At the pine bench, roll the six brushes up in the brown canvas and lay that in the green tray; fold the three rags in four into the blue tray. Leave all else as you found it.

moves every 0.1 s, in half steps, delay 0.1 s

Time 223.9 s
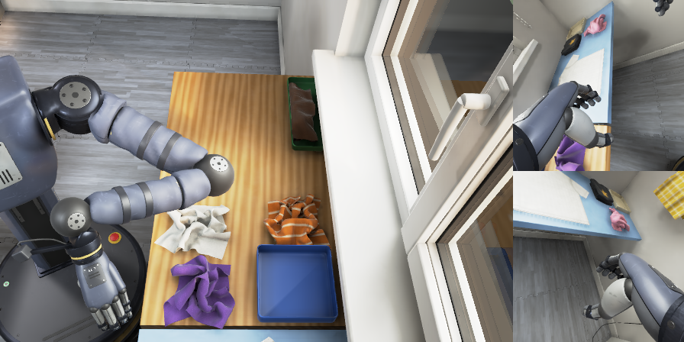C553 R387742279500600499575500434070t515504625i521589626m504589625r488590621l473591608e288702297 L432738337500600500452500588065t515493625i521413625m504413625r487412622l473410609e485710402

B500500540
R502498502 B500500547
L500498504 B500500554
B500500560
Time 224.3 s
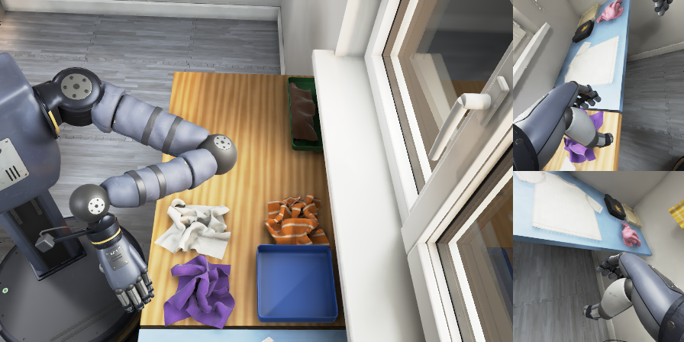C553 R406742284500600500583500444070t515504625i521589626m504589625r488590621l473591608e302702290 L442738348500600501441499581065t515493625i521413625m504413625r487412622l473410609e486710418

B500500566
R502500502 B500500571
L500500502 B500500575
B500500577
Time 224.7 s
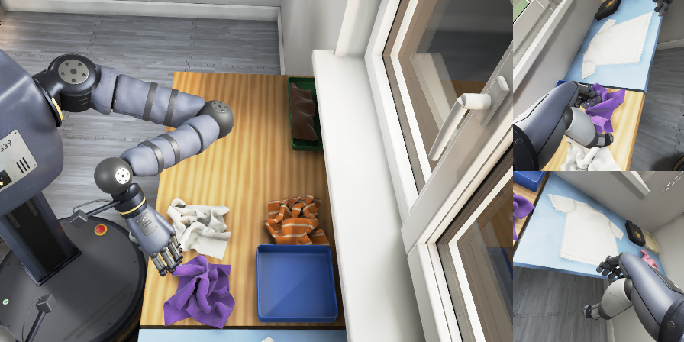C553 R432742298500600500593500463070t515504625i521589626m504589625r488590621l473591608e329702283 L455738368500600500426499567065t515493625i521413625m504413625r487412622l473410609e483710444

B500500579
B500500580
B500500581
B500500579
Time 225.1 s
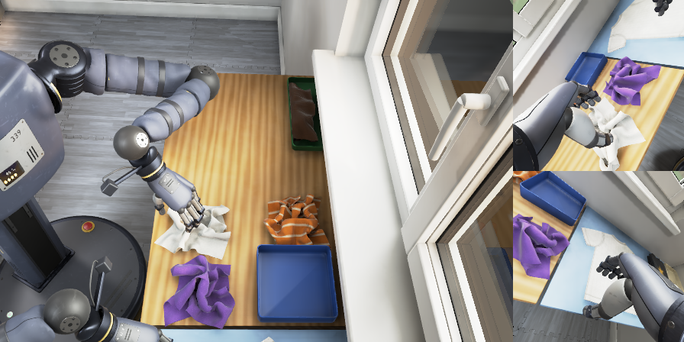C553 R459742321500600500599500486070t515504625i521589626m504589625r488590621l473591608e362702281 L464738394499600500412499547065t515493625i521413625m504413625r487412622l473410609e473710475

B500500576
B500500573
B500500569
B500500563
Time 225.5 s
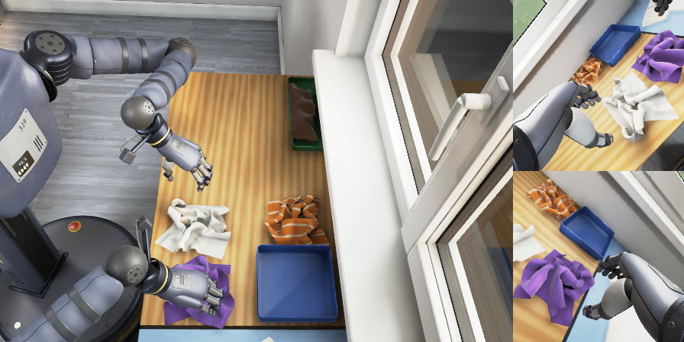C553 R478742348500600500600500510070t515504625i521589626m504589625r488590621l473591608e394702287 L466738420499600500403499525065t515493625i521413625m504413625r487412622l473410609e456710502

B500500556
B500500549
R498500498 B500500542
B500500534
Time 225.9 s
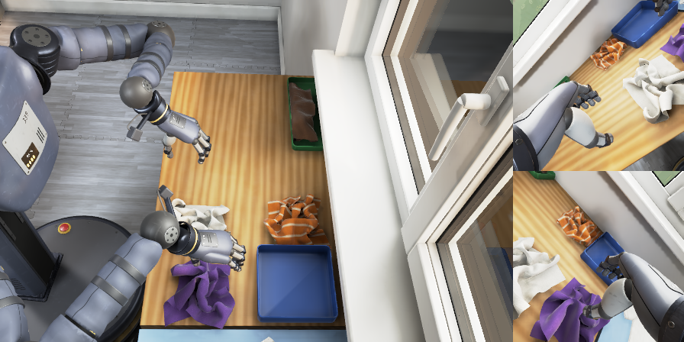C553 R488742370500600499597500526070t515504625i521589626m504589625r488590621l473591608e417702296 L464738439499600500400499509065t515493625i521413625m504413625r487412622l473410609e440710519

R500500498 L500500498 B500500526
B500500516
R500500496 B500500507
L500498498
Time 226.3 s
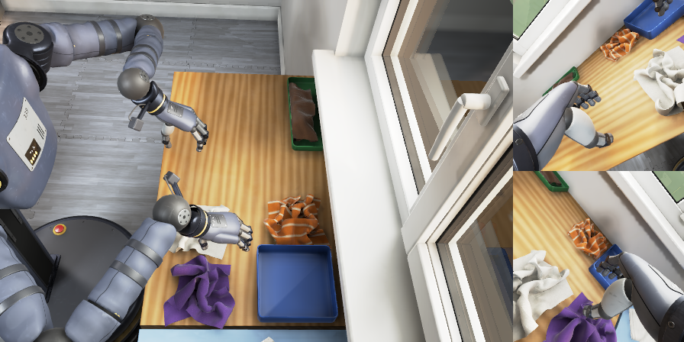C553 R491742379500600499595500533070t515504625i521589626m504589625r488590621l473591608e426702302 L462738447499600500400499502065t515493625i521413625m504413625r487412622l473410609e431710525

hold
hold
L500500500
hold
hold
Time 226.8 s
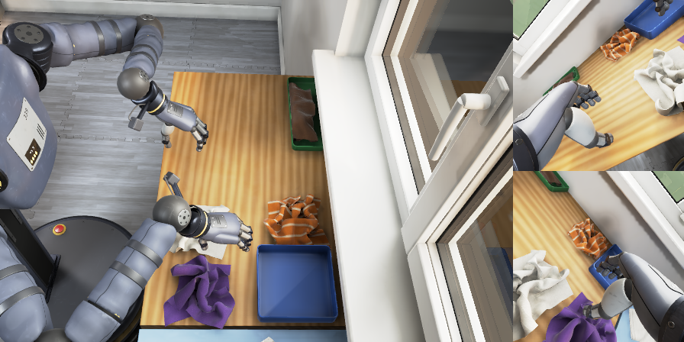C553 R491742379500600500595500533070t515504625i521589626m504589625r488590621l473591608e426702302 L462738447499600500400499502065t515493625i521413625m504413625r487412622l473410609e431710525

L499502488l500501500
L495506474t500499500i500502500m500502500r500502500l500502500
L493512453500498500500t500496500i499503500
L492516430500496498500t500498500i500503500m500503500r500503500l499503500e545504435
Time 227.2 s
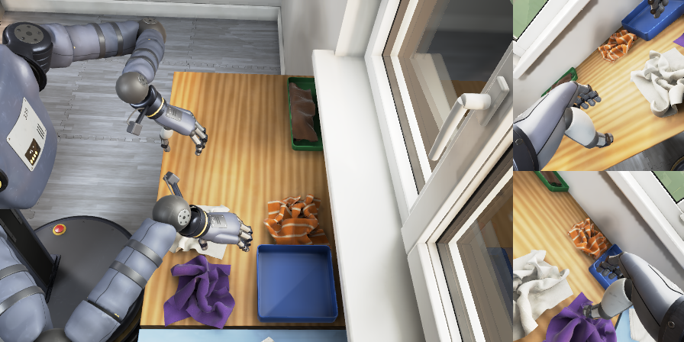C553 R491742379500600500595500533070t515504625i521589626m504589625r488590621l473591608e426702302 L462739443499600500400499502064t515493625i521414625m504414625r487413622l473412609e433711523

L489518417500496498500t500495500i500503500e556474419
L488518413500496498500t501486499i500508500m500505500r500503500l500503500e555458417
L488520413500496500500t500499500i500502500m500501500e551450412
L488520413500496500500t500490499i500507500m500505500r500504500l500503500e544444407
